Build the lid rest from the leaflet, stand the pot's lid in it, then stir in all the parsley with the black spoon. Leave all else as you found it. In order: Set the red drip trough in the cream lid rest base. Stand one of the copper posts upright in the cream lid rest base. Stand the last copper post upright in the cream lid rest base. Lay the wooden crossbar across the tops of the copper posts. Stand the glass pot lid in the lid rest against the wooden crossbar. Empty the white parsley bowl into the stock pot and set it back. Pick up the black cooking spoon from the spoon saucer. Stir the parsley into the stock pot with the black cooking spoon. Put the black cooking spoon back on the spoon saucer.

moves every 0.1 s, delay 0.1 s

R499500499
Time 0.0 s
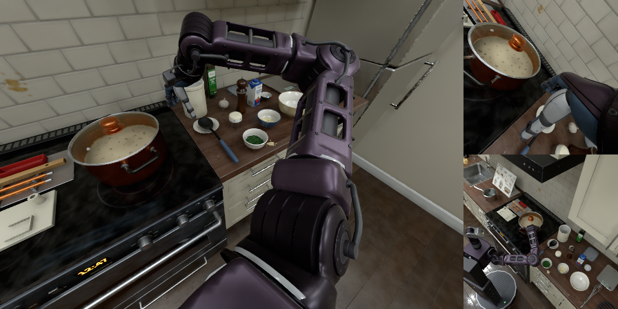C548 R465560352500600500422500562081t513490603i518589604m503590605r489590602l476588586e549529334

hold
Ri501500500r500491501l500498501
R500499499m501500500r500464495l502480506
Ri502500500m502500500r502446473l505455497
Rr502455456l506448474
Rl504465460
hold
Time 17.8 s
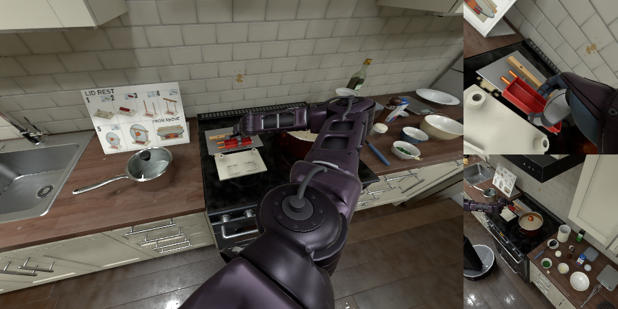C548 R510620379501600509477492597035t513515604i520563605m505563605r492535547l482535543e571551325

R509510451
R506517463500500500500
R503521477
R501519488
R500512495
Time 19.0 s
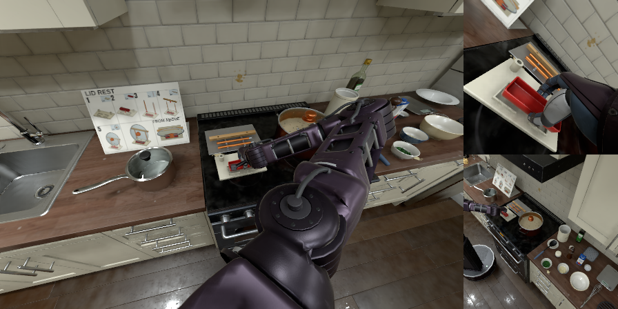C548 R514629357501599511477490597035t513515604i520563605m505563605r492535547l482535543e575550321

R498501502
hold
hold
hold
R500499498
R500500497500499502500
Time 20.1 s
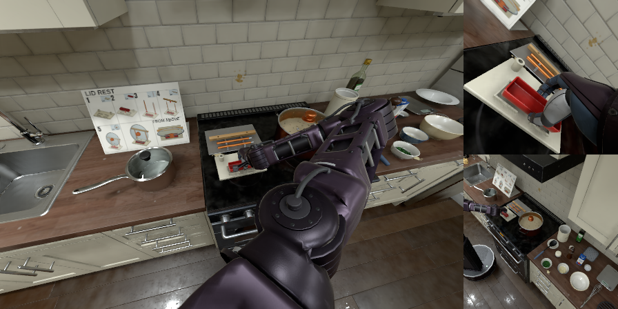C548 R514631357498599511476489596035t513515604i520563605m505563605r492535547l482535543e575551321

R498502498
R498501497
R498502498497500500500
R499503500495500500500
R499504501494500501500
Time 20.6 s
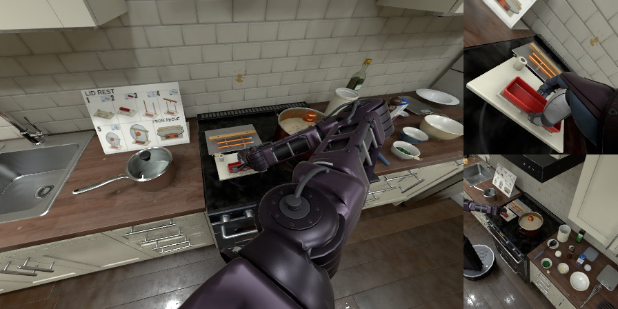C548 R513632356498600509476490597035t513516604i519564605m505563605r492535547l482535543e575551321

R500504501494500501500
R500504501495500500500
R499499499501500500500
R499498498502500500500
hold
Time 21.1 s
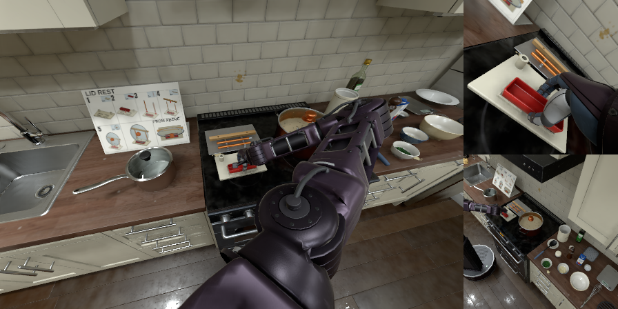C548 R513633356497600503476496597035t513516604i519564605m505563605r492535547l482535543e575551321

hold
hold
Rt499514497i500491498r500501500
R499499500499500500500
hold
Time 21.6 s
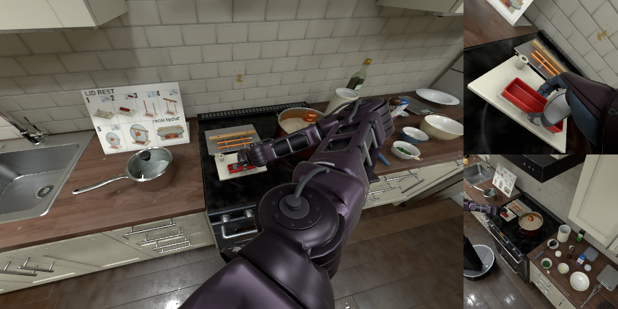C548 R513633356497600503476496597035t513516604i520564605m505563605r492536547l482535543e575551321

R498499500
R499500500498500500500
R499500501496500500500
R499501500
R499502499t501515497i500492499
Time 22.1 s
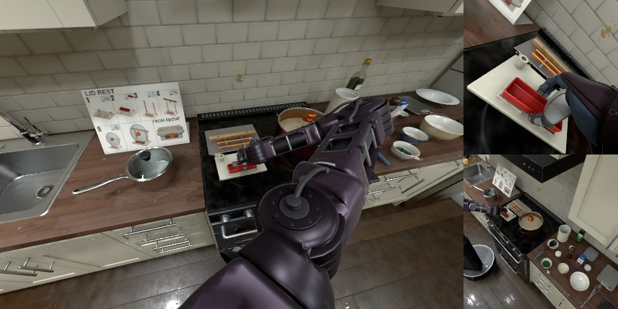C548 R513633357497600499476500597035t512515604i520563605m506563605r492536547l482535543e575550321

R499503499
R499503499
R499503499
hold
R499501499
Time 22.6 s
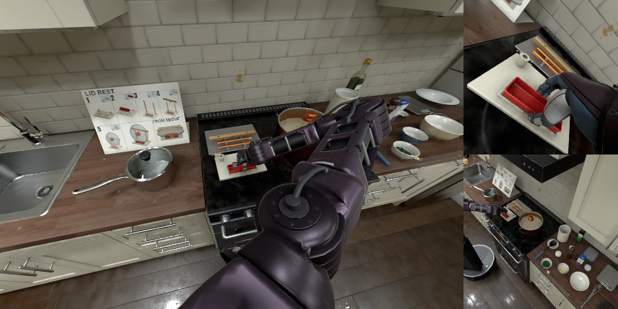C548 R513634357497600499476501597035t512515604i521563605m506563605r492536547l482535543e574551322

hold
Rt502515498i499492499
hold
Rt502514498i499493499m499494499
Rt501506499i500497500m500497500
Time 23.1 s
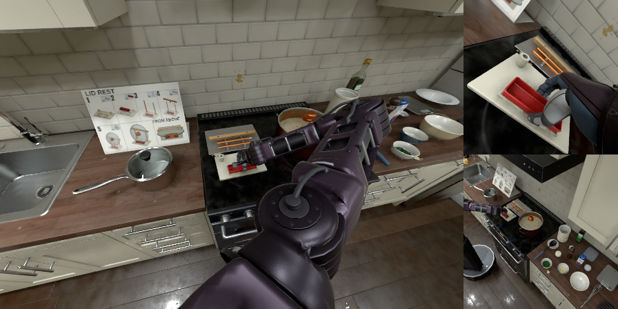C548 R513634357497600499476500597036t513515605i521563605m505563605r492536547l482535543e574551322

Rt500500499i500501500m500501500
Rt500498500i500503500m500503500
Rt500496500i500505500m500505500
Rt500492500i500509500m500508500r500500501l500500501
Ri500507500m500506500r500500503l500498504
Rt500496500i499504500r500499503l500499503
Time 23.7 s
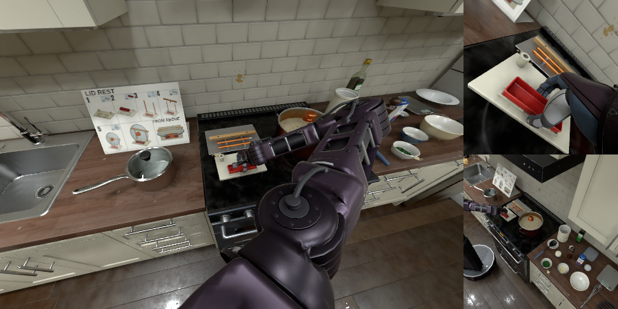C548 R513635357497600499476501597048t512509604i521570606m505570605r492536548l482535543e574551322

Rr500498505l501498505
Rr500499503
Rr500500503l501499503
Rr500500502
Rl500500501
Rl500500501
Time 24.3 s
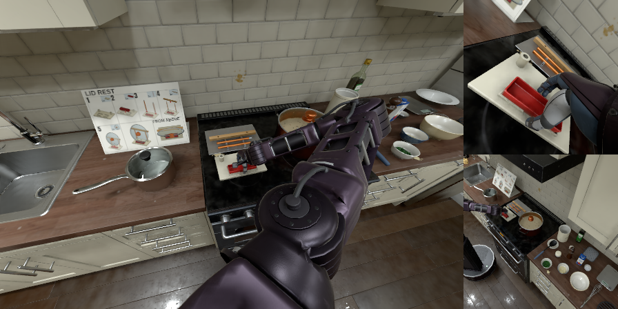C548 R513635357497600499476501597053t512507604i520572605m505572605r492534554l482533549e574551322

Rr500500501
hold
R499496500t500509500i500492500m500492500r500499501
R499486500t500512500i500488500m500488500
R499475503501500500500t500512500i500489500m500488500
R498469514503501501500t500504500i500491500m500492500
R496470526504501503500t500504499i500497499m500498499
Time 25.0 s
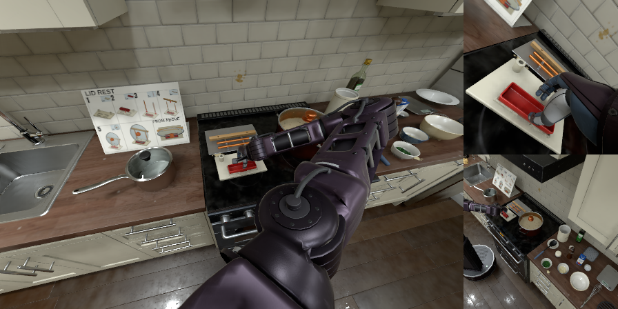C548 R513628358497600499476500597031t512518605i520561606m505560605r492534555l482533550e576549320

R495480538506500504500t500499500i500498500m500499500
R495492544507500505500t500503500i500496500m500497500
R495502547508500505500t500503500
R495507545507500505500t500504500i500497500
R495511538506500505500i500498500
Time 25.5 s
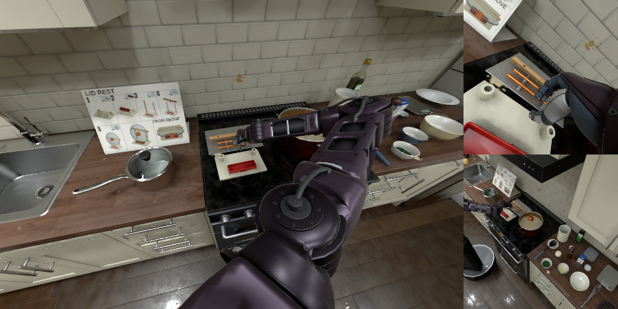C548 R511623381488599511477487596022t513521604i520555605m505556605r492534555l482533550e573550323

R496512531505501504500t501508499i500496499m500497499r500500499l500500499
R497509522505501503500t500501500i500499500m500500501r499500500l500500501
R498506515i500501500l500500501
R499503507502500501500t499498501m500501501r500500501l500500501
R499501502
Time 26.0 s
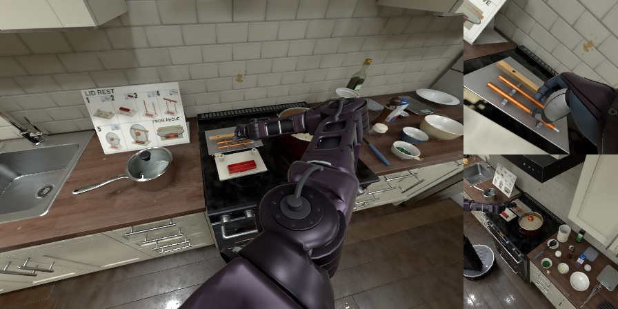C548 R510627392484597517478480595019t513524604i520554605m505556606r491534555l482533550e568553327

hold
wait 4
R498499499 B500500499
R496499499500499500500 B500501497
R493499500 B501501494
R491500500500498500500 B501502492
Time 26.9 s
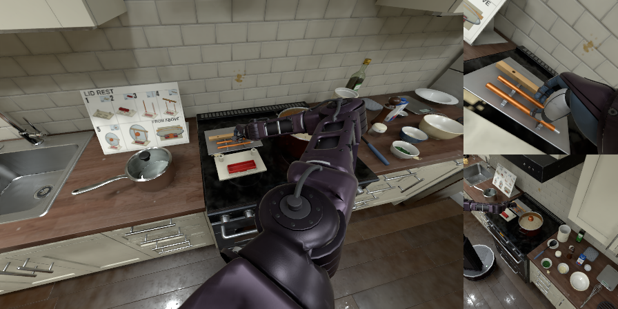C548 R509627392484597517478479595019t512523605i520555605m505556606r492534556l482533550e567553327

R489500500500498500500 B501502490
R488500500500498500500 B501502489
R486499500500497500500 B502502487
R485499500500497500500 B502503485
R483499500500497500500 B502504483
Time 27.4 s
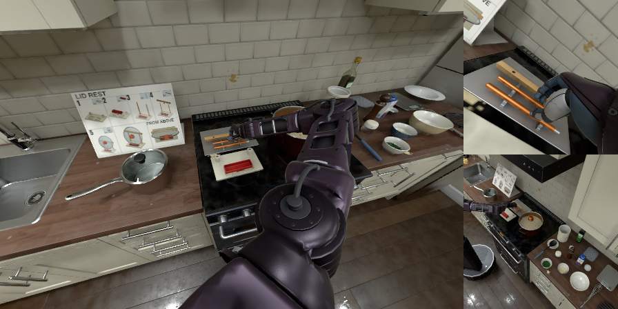C548 R503627393483597516474479594019t512523605i520555605m505556606r492534556l482533550e564555330

R481499499500496500500 B502504481
R479499498500496500500 B502504480
R478500499501495500500 B502504479
R478500499501496500500 B502504478
R477500498500495500500 B503505477
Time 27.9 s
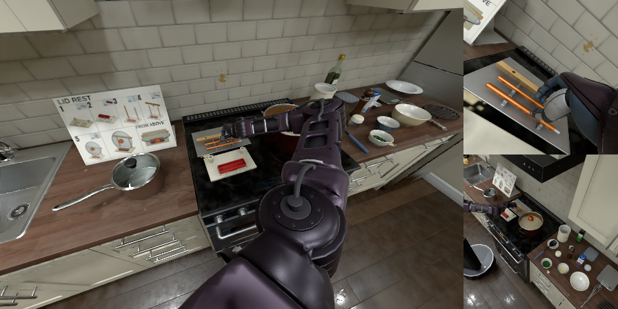C548 R492627393482597516467479592019t512523605i520555605m505556606r492534556l482533550e558557333

R475499497500495500500 B503505476
R475499497500495500500 B503505476
R474499496500495500500 B503505475
R476499496500495500500 B503505475
R475499496500495500500e483500507 B503505475
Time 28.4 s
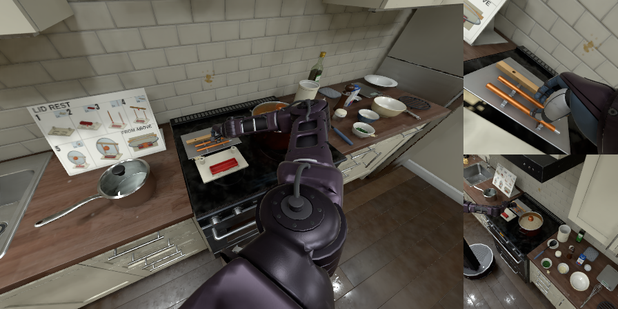C548 R481627392480597514459479589019t512523605i520555605m505556606r492534556l482533550e552559336

R475500495500495500500 B502505475
R475499495500495500500 B502505475
R476500494500495500500 B503505475
R477499494500495500500 B503504477
R477500494500495500500 B503504477
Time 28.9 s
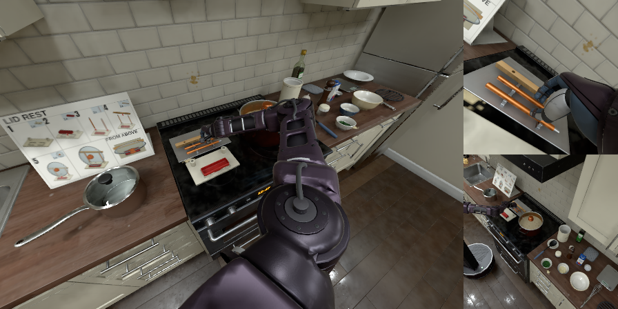C548 R469627390479597512452480585019t512523605i520555605m505556606r492534556l482533550e544560339

R479499494501496500500 B502504478
R481499494501496500500 B502504479
R482499493500496500500 B502504481
R483499494500496500500 B502504483
R484500494500497500500 B502504484
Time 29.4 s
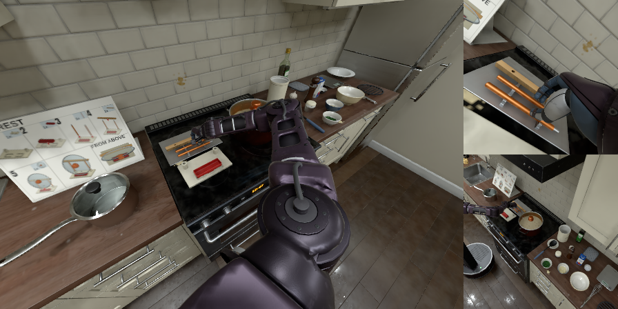C548 R459627387479597510445479581019t512523605i520555605m505556606r492534556l482533550e537561341

R486500495500497500500 B502503485
R488499495500497500500 B502502487
R490499495 B501502490
R492499496500499500500 B501502492
R494499496500499500500 B501501493
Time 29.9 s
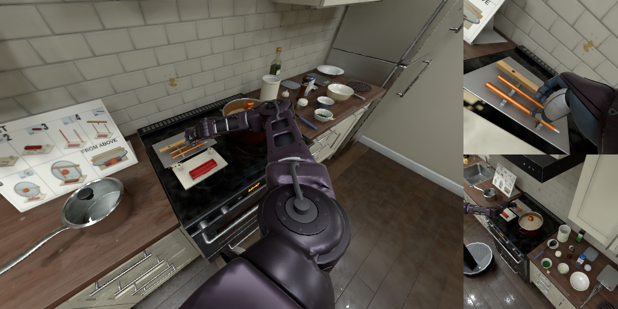C548 R453627385478597509442480579019t512523605i520555605m505556606r492534556l482533550e533561341

R495499497 B501501495
R498500499500499500500
R499499499
hold
hold
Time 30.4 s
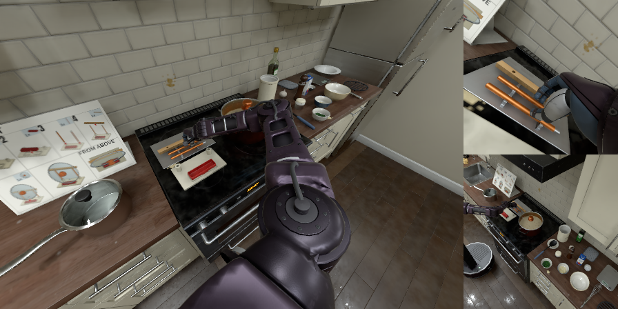C548 R451627385478597509441480578019t512523605i520555605m505556606r492534556l482533550e532562341

hold
R500508500
R499516501
R499520500
R499517500500500501500
R500513499
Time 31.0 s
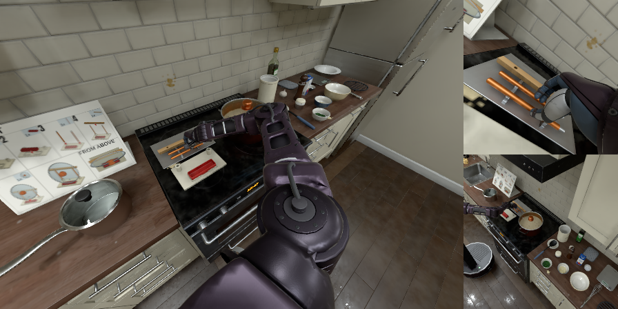C548 R451633385478597509441480578019t512523605i520555605m505556606r492534556l482533550e530565341

R500508499
R500503499
hold
hold
hold
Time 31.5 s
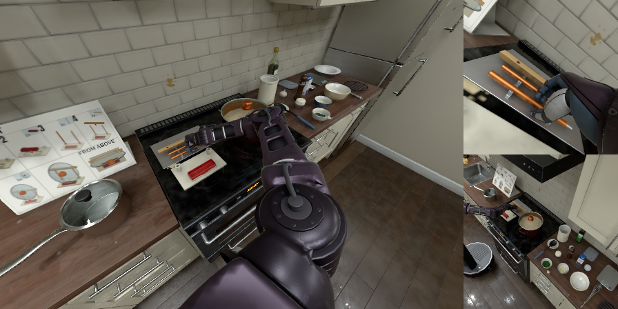C548 R451636385478597509441479578019t512523605i520555605m505556606r492534556l482533550e529567341

hold
hold
R500499498
hold
R501499498
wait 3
Rt500507500i500495500m500494500
hold
Rt500507500i500495500m500494500
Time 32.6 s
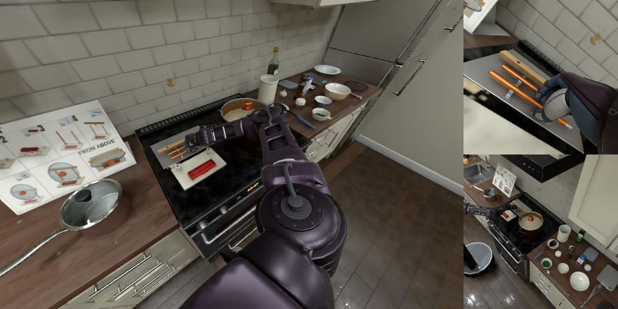C548 R451636385478597509441479578011t512528605i520552605m505552606r492534556l482533550e530567341

Rt500506500i500494500m500494500
Rt500504499i500498500m500497499
Rt501510496i499496498m500495497r500500499l500500499
Rt502515494i499494497m499493496r500500497l501500498
Rt502517494i499493497m499492496
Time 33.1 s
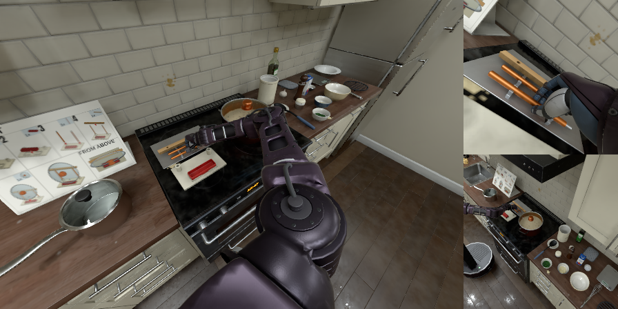C548 R451636385478597509441479578008t512530605i520550606m506550606r492534555l482533550e530567340

R499494498501500500500t502516494l501500498
R499485498502499499500i498493497r500500498l501500498
R499473498504498498500m500491496r500500498
R499462497506496498500
R498460493510494497500i499493498r500500498l500500498
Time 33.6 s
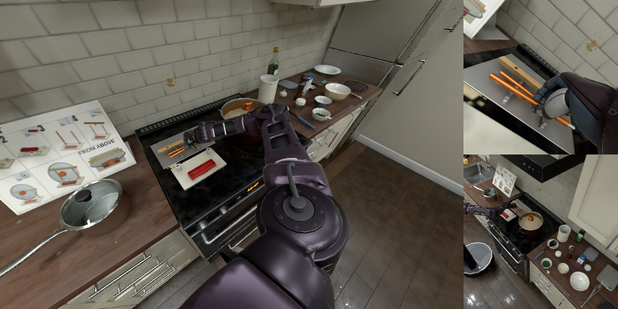C548 R451629385479597512439478576007t512531604i519550605m505550606r492533552l483533547e531564341

R497468489514493495500
R495477486516491493500e506491500
R495484485517491493500r500500498l500500498e503495500
R495489485517491493500e502497500
R496491484517491493500
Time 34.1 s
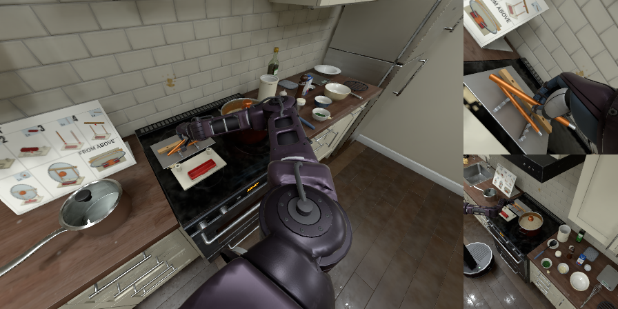C548 R449616380486592536425466557007t513531605i520550605m506550606r492533549l482533544e535559341

R496490484517490493500
R496489484516490494500r499501499l500501499
R496490484516490494500
R496491484517491494500
R496491484517491493500
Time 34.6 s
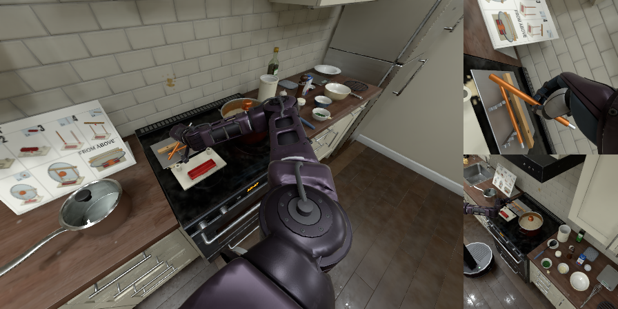C548 R447610373488580559414462533007t513531605i520550605m506550606r491534548l482534543e535559341

R496491485517491493500r500501499l500501500
R496490485517490493500
R496490485517490493500
R496490485517491493500
R496491485517491494500e499496501
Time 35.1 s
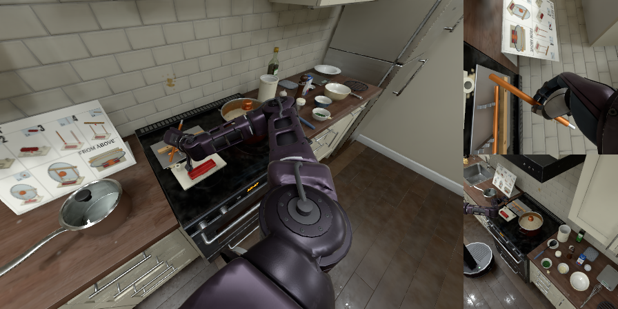C548 R445605368486563577406467510007t513531605i520550605m506550606r492535547l482535543e535559341

R496491485517491494500
R497491486517491493500
R497491485517490493500
R497491485516490493500
R498492486517491493500
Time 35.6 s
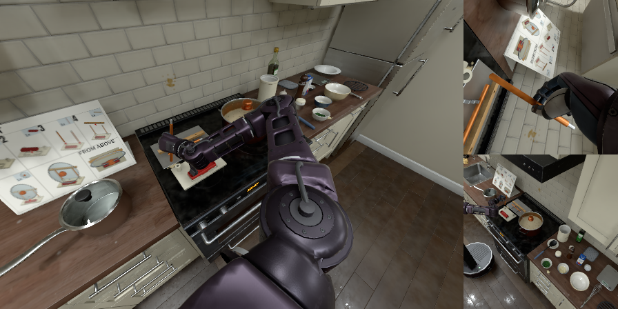C548 R443600361478540589403479486007t513531605i520550605m506550606r492535547l482535543e534559341

R498495487517491494500
R499501487516491494500
R501509488514492495500
R502514491511494496500
R503516494508495497500
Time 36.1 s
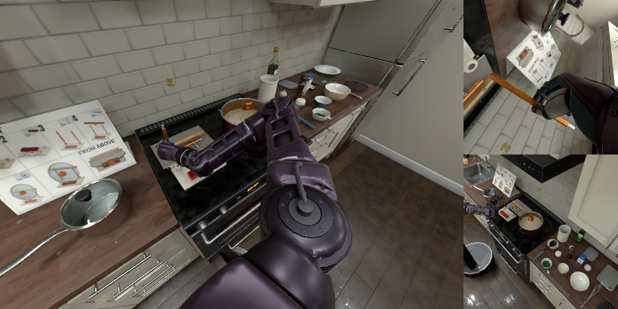C548 R442600355468518593405495468007t513531605i520550605m506550606r492535547l482535543e534560341

R502512496505497497500t500515495r500501500
R501506497
R500501498
hold
hold
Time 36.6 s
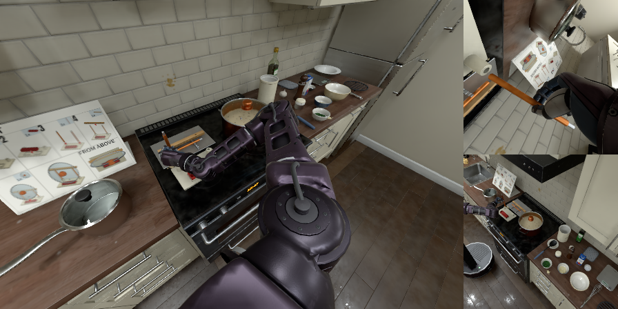C548 R443604354465514593407500464007t512530605i520549605m506550606r492536547l482535543e534563341

Rt501515494l501499501
hold
hold
Rl501499501
hold
Rl501499501
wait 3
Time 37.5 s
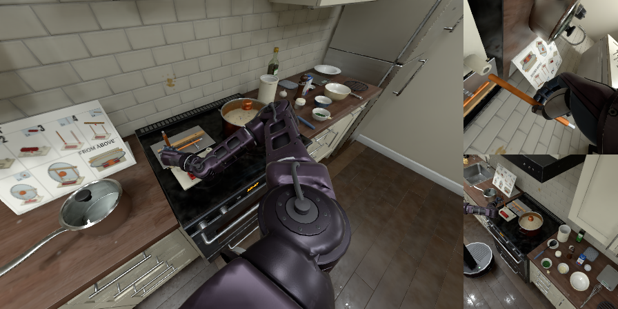C548 R443604354465514593406500465007t512530604i520549605m506550606r492536548l483533545e534562341

R500499499498500500500
R501499498494500498500
R501499498493500498500
R501501498
R500502499
R500503499
